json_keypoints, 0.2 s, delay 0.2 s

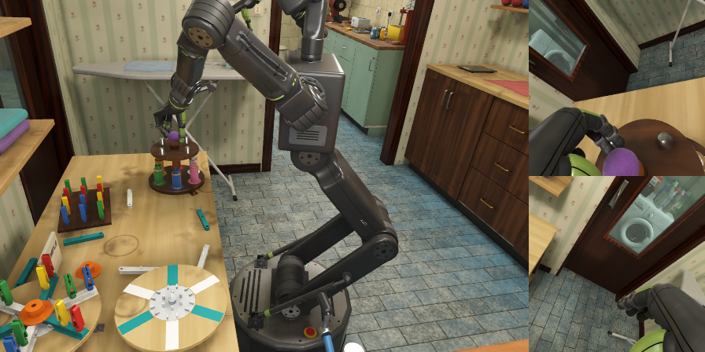R 287 -400 1207, 0 0 -100, 100 0 0, 96, tips 15 -12 123, 21 106 124, 4 106 125, -13 107 122, -28 104 102. L 432 41 948, 0 1 -100, -76 65 1, 54, tips 15 -12 125, 24 -81 126, 6 -81 125, -10 -40 66, -22 -39 60. Base. Camera 106 1141 1437, 2 -87 -49, -100 -6 5
{"right": {"points": [286.8, -400.1, 1327.4, 228.7, -399.9, 1207.5, 344.7, -399.9, 1207.4], "thumb": [14.9, -12.1, 123.1], "index": [21.1, 105.7, 124.2], "middle": [3.9, 106.3, 125.3], "ring": [-12.5, 106.7, 121.6], "little": [-28.2, 104.4, 102.2]}, "left": {"points": [432.2, 40.3, 1067.9, 403.4, 65.4, 948.2, 460.1, 17.2, 947.6], "thumb": [15.0, -12.0, 124.7], "index": [24.0, -81.3, 125.5], "middle": [6.0, -81.3, 125.2], "ring": [-10.1, -39.8, 65.9], "little": [-21.6, -39.1, 59.6]}, "base": [0.0, 0.0, 0.000]}

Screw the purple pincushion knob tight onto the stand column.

{"right": {"points": [286.6, -400.6, 1327.4, 228.6, -400.3, 1207.4, 344.6, -400.3, 1207.4]}, "left": {"points": [431.4, 40.5, 1067.2, 400.7, 51.6, 947.2, 462.9, 30.6, 947.3], "thumb": [15.0, -14.0, 124.8], "index": [24.0, -80.3, 125.5], "middle": [6.0, -80.3, 125.2], "ring": [-10.3, -40.1, 65.4], "little": [-21.3, -39.1, 59.7]}}
